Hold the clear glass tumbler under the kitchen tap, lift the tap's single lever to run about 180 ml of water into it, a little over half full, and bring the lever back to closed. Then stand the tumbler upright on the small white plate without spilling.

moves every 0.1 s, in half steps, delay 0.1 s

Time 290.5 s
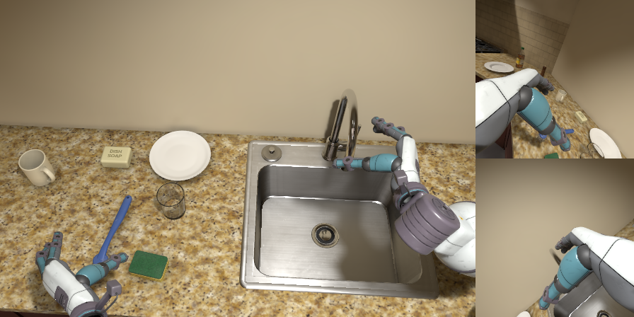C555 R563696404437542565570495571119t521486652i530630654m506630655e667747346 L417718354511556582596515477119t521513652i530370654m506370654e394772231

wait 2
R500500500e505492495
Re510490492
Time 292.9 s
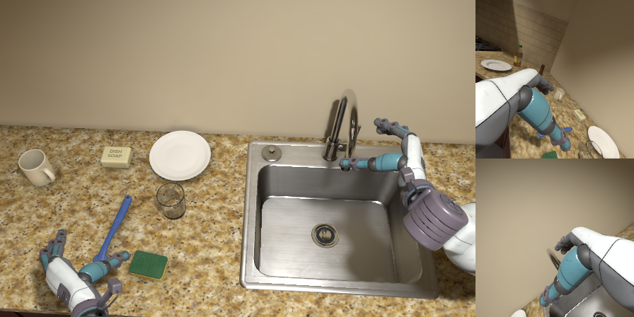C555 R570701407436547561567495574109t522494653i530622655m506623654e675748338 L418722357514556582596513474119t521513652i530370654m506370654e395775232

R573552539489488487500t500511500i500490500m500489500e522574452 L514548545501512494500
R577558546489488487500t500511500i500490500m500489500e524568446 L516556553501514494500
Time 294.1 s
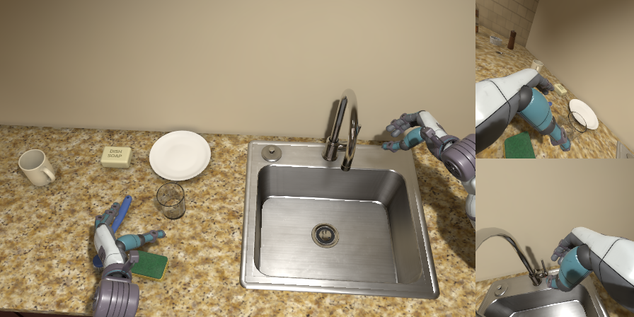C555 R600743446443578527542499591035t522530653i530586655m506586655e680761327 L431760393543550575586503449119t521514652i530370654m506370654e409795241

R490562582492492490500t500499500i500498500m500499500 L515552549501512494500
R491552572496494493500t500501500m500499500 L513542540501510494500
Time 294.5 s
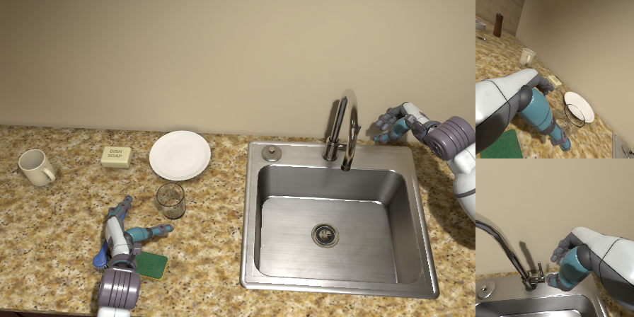C555 R598756462446582521537500593027t522534653i530581654m506583654e677753334 L434770403551548571581500442119t521513652i530370654m506370654e413797245

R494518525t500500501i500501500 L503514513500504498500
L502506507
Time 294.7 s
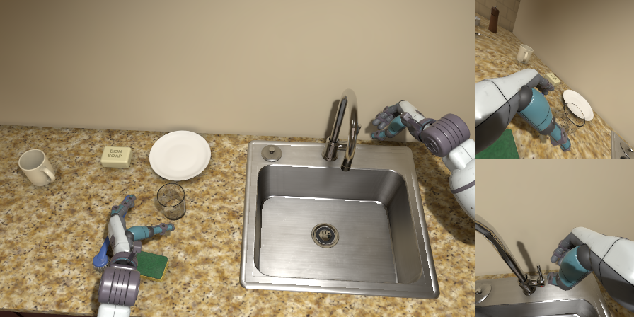C555 R598757464446582521537501593029t521533653i530582655m506583654e676751335 L435771404552547571581499441119t521514652i530370654m506370654e414797245

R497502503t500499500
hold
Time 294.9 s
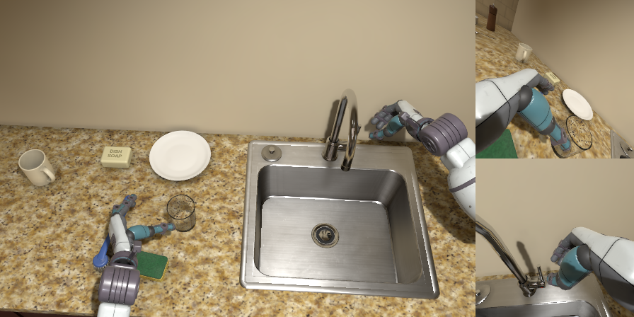C555 R598758465446582521537500593030t521533654i530583655m506583654e676751336 L435771404553547571580499441119t521513652i530370654m506370654e414798246

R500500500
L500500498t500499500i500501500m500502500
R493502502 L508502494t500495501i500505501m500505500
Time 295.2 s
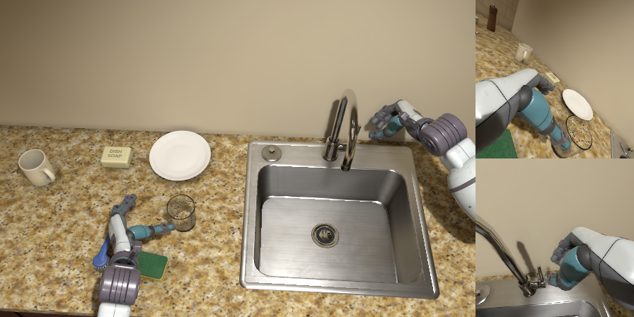C555 R598758465446582521537500593030t521532653i530583655m506583654e676751336 L435771404553547571580500441119t521514652i530370654m506370654e414798246

R486506505 L517506488t500492501i500508501m500508500
R475512508 L531510481t500492501i500510501m500510500
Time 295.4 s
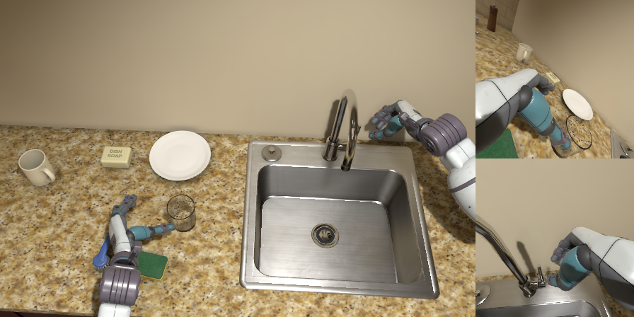C555 R597758465446582521537500593030t521532653i530583655m506583654e676750336 L436771403552547571581499441116t522510653i530374654m506373654e414799245

R468516513 L545516478t500494500i500505500m500505500e507522487
R464518514 L552522490t500495500i500504500m500505500e514524495
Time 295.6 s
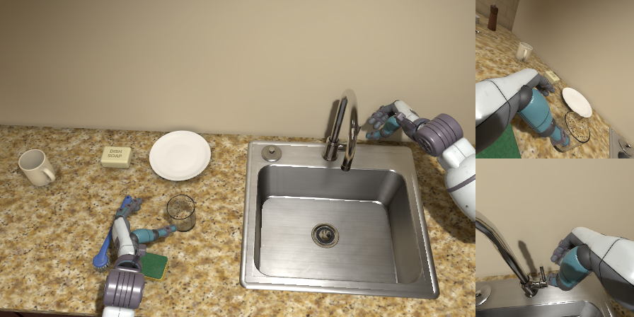C555 R594760466446582521537500593030t521532653i530583655m506583654e675749338 L439772401552547571581500441104t522505653i530381655m506379654e415801244

R464518514 L552530505t500495500i500503500m500505500e523524508
R468516513 L547530526t500493501i500504500m500503500e530518522
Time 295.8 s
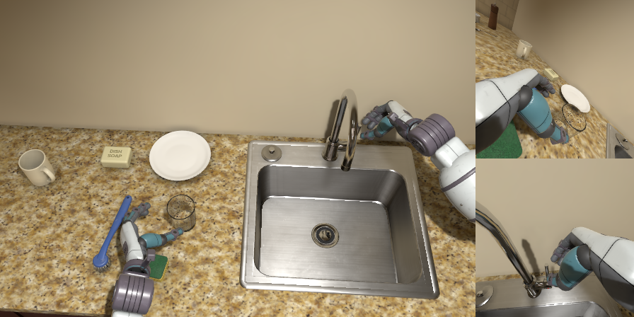C555 R590761467446582521537500593030t521532653i530583655m506583654e674747339 L445775400552547571581500441100t522502653i530382655m506381654e418804244

R473514510 L540526539t500498500i500500499e531510532
R482510506 L529520540t500497500i500501500m500501500e527506531
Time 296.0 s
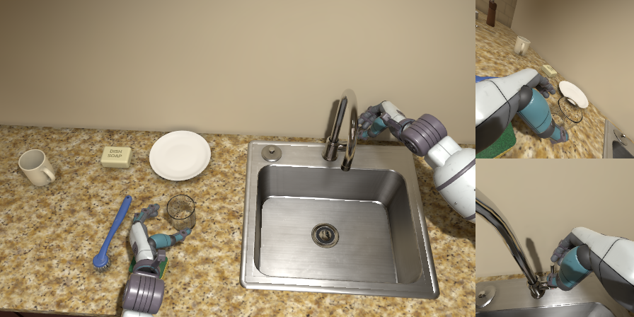C555 R587763469447582521537500593030t521532653i530583655m506583654e673744341 L450778403552547571581500441093t522498654i530385655m506384654e421805248

R487506503 L525512533t500502500e522504528
L515506522e514502518
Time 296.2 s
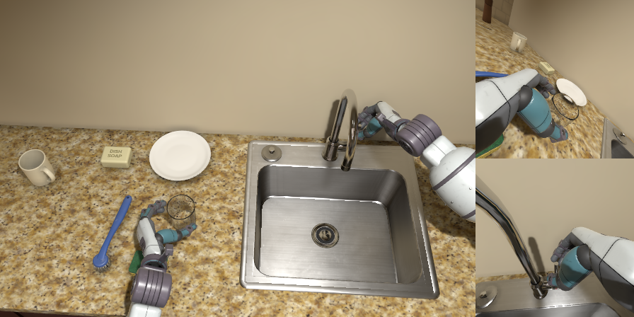C555 R585764469447582521537500593030t521532653i530583655m506583654e672744342 L452780407553547571580499441093t522498653i530384655m506384654e423805251

R498500501 L511504513
L505502505
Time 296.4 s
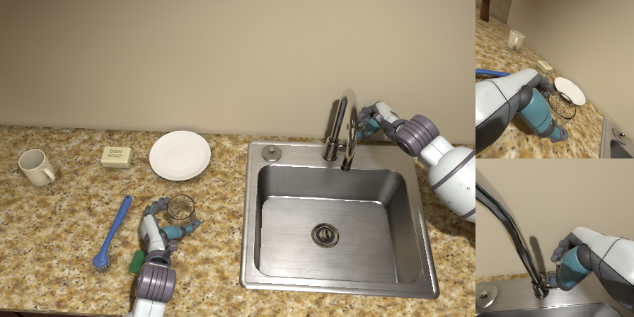C555 R585764469447582521537500593030t521532653i530583655m506583654e672743342 L454781409553547571580499441094t522499654i530385655m506385654e424805252

R500500500
hold
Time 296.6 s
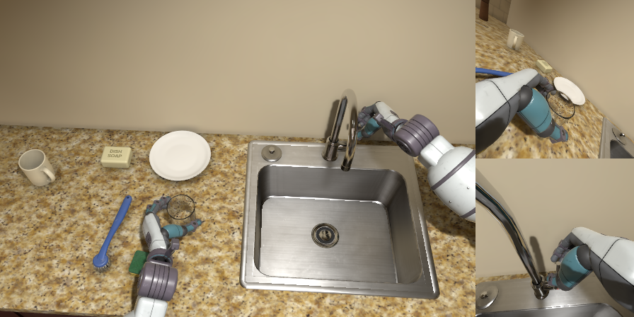C555 R585764469446582521537500593030t521532653i530583655m506583654e672743342 L455781410553547571581499441094t521500654i530385655m506385654e424805252

hold
L500500500t500498500i500502500m500504500
Lt500497500i500504500m500505500
Lm500505500
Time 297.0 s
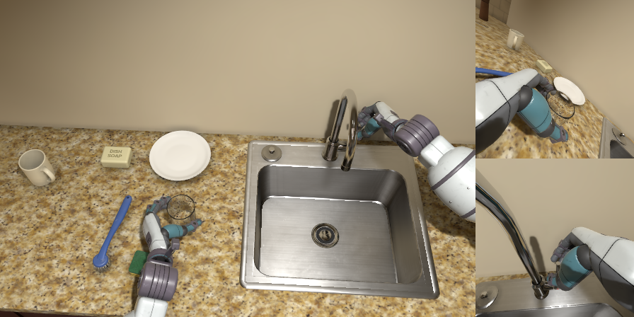C555 R585764469446582521537500593030t521532653i530583655m506583654e672743342 L454781410552547571581499441090t522498654i530387655m506388654e424805252

Lt500497500i500504500m500505500
Lt500497500i500504500m500505500
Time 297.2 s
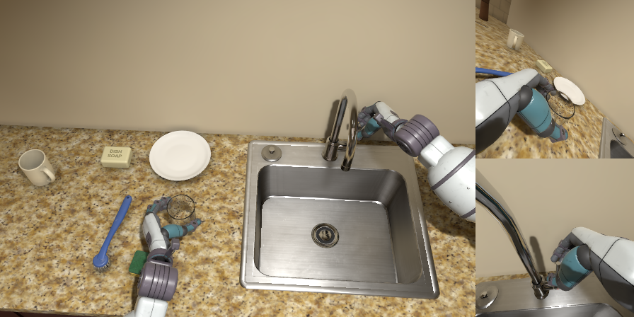C555 R585764469446582521537500593030t521532653i530583655m506583654e672743342 L454781410552547571581499441087t522497654i530389655m506390654e424805252

Lt500497500i500504500m500505500
Lt500497500i500504500m500505500
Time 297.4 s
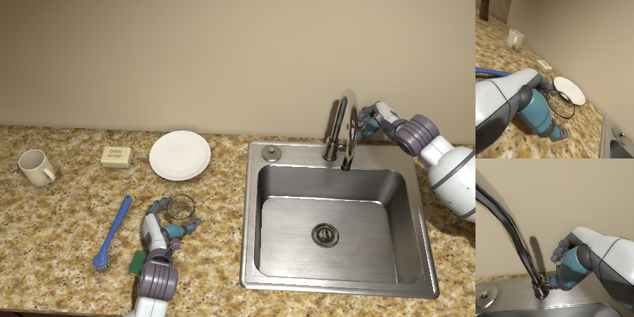C555 R585764469446582521537500593030t521532653i530583655m506583654e672743342 L455781410552547571581499441082t522495654i530391655m506393654e424805252

Lt500497500i500504500m500505500
Lt500497500i500504500m500505500
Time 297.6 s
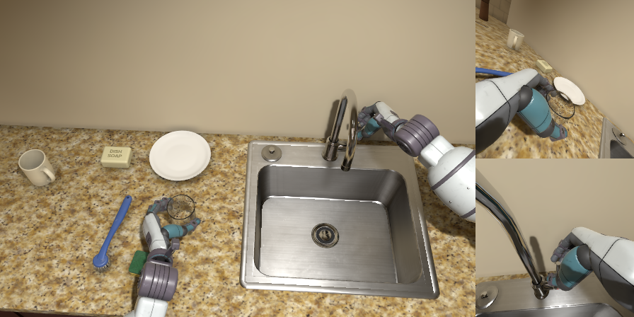C555 R585764469446582521537500593030t521532653i530583655m506583654e672743342 L455781410552547571581499441078t522494654i530394655m506396654e424805252

Lt500497500i500504500m499500500
Lt500497500i500504500m500499500
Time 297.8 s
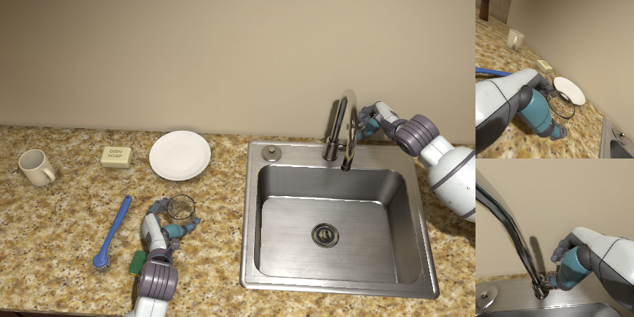C555 R585764469446582521537500593030t521532653i530583655m506583654e672743342 L454781410552547571581499441074t522492654i530396655m506398655e424805252

Lt500496500i500505500
Li500503500m500502500
Lt500487499i500509499m500506499
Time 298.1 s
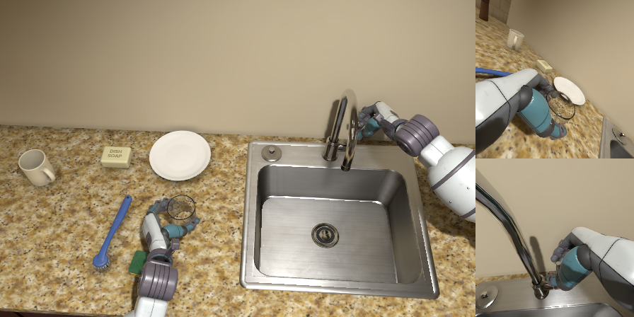C555 R585764469446582521537500593030t521532653i530583655m506583654e672743342 L455781410552547571581499441070t521489653i530399655m506398654e424805252

Lt501477498i500515498m500509498
Lt501475497i500516498m500509498
Lt502473497i500519498m500511499
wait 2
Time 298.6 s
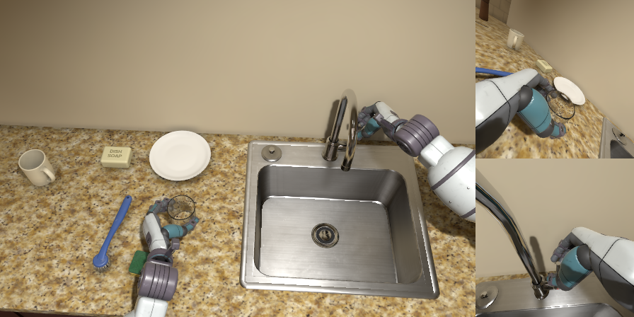C555 R585764469446582521537500593030t521532653i530583655m506583654e672743342 L455781410552547571581499441069t522488653i530399655m506399654e425805252

Rt500503500i500497500m500497500 L502490500
Rt500505500i500495500m500495500 L504478501502502500500
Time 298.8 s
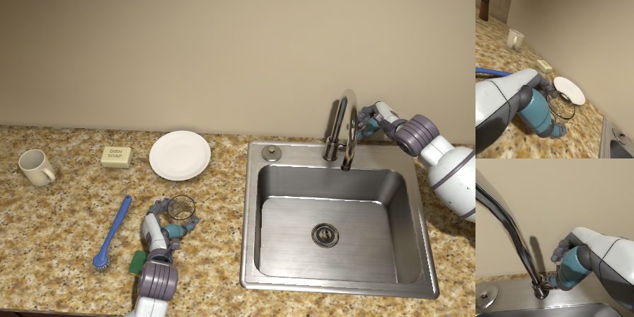C555 R585764469446582521537500593028t521534653i530582655m506582654e672743342 L455780410553547571580499441069t521489653i530399655m506400655e425805253

Ri500495500 L512460503502504500500
Rt500504500i500495500m500495500 L522448501500506500500
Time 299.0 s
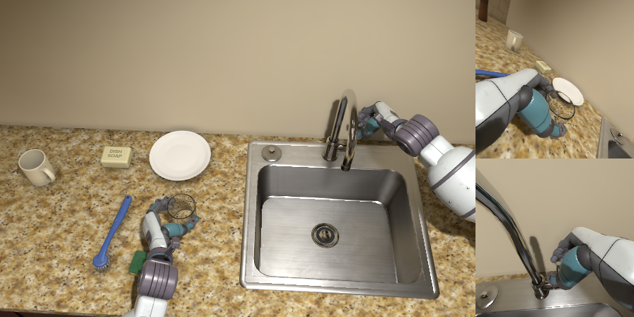C555 R585764469447582521537500593021t522537653i530578655m506578654e672743342 L456775410554547570579500439069t521489653i530399655m506400655e424804254

Rt500503500i500495500m500495500 L544438505500510500500e495466530
Rt500503500i500495500m500495500 L564440508500510500500e501466537
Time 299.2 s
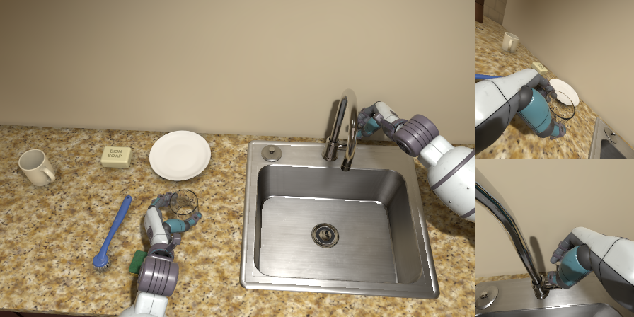C555 R585764469447582521537500593018t522538653i530576655m506576654e672743342 L460771410556547569578500437069t521489653i530399655m506400655e424801257

Rt500503500i500495500m500495500 L584450510500512500500
Rt500504500i500494500m500495500 L600468510500512500500
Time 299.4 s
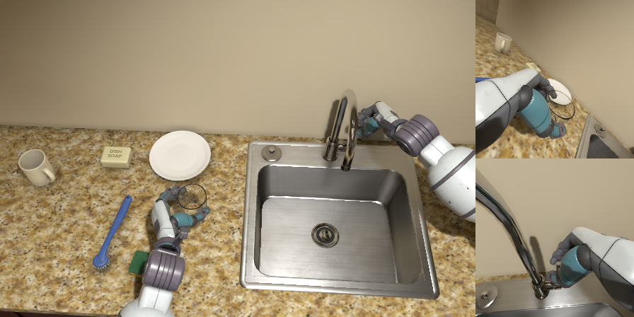C555 R585764469447582521537500593013t522540653i530573655m506573654e672743342 L468765411558547566575500434069t521489653i530399655m506400655e425798261

Rt500504500i500494500m500495500 L608480512500512500500
Rt500504500i500494500m500495500 L612490513500512500500e541496543
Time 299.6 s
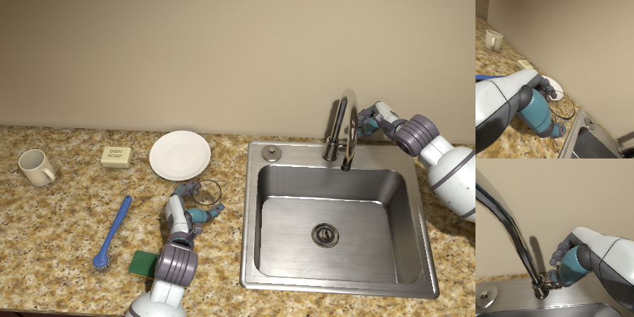C555 R585764470447582521537500593007t522542653i530569655m506570655e672743342 L480763413561547564572500431069t521489653i530399655m506400655e429798266

Rt500504500i500495500m500501500 L612496513500512500500e539496541
Rt499504500m500501499 L610496513500512500500e543498542
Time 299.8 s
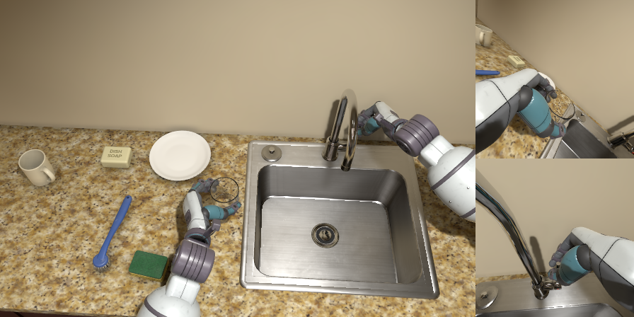C555 R585764470447582521537500593003t522544653i530566655m506570655e672743342 L492763414564547561569500428069t521489653i530399655m506400655e433797270

Rt499504500 L610496513500512500500e548498541
Rt500506498i500494498m500495499 L610494513500512500500e543490542
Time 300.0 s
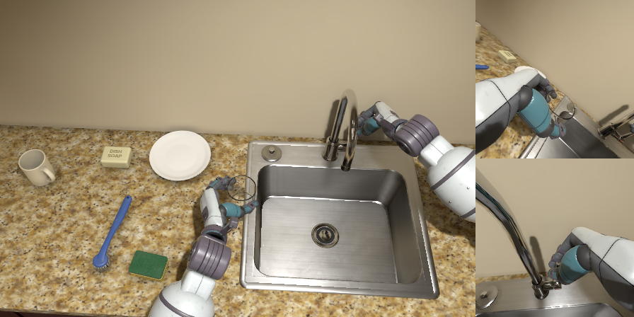C555 R585764469447582521537500593001t521546653i530565655m506571654e672743342 L506762416567547558565500424069t521489653i530399655m506400655e438797274

Rt501512495i500491496m500493498 L612496513500512500500e517462541
Rt501510496i500493497 L610496513500512498500e492432541
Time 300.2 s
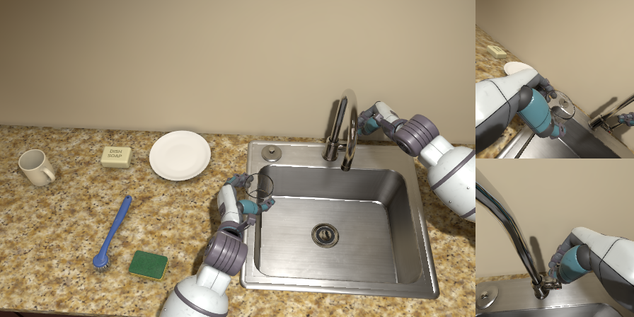C555 R585764470447582521537500593000t522547653i530561654m506569655e672744342 L518762417569547555562500422069t521489653i530399655m506400655e441794279

Rt501511496i499493497m500494498 L608494512500512498500e485410544
Rt501514496i499492497m500493498 L608494512500512500500e490400547
